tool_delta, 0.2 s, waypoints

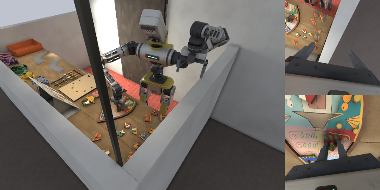R -201 924 891, 0 100 0, 93 0 -37, 28. L 235 421 654, 0 100 0, 87 0 -49, 110. Base. Camera 960, -1 66 75, 100 1 0

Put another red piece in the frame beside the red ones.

R500500490 B500500500
